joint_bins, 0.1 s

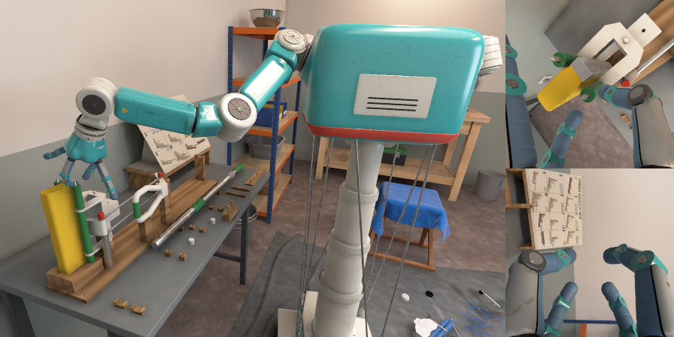R joints 73 34 -93 120 118 21 -3, 308 124 433, 3 100 -3, 71 0 70, 42, tips 0 -28 123, 28 0 123, 0 28 123, -28 0 123. L joints -51 25 103 65 55 -83 59, -335 748 290, 8 42 -91, 98 -18 0, 28, tips 0 20 123, 92 0 112, 0 -20 123, -96 0 108. Torso joints 622. Base. Camera -920 295 584, 93 7 -37, 9 -99 4

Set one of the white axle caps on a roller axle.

128 128 128 128 128 128 128 85 128 128 128 128 128 128 128 128 128 128 128 128 125 126 130 133 130 124 130 56 128 128 128 128 128 128 128 128 128 128 128 128 128 128 128 128
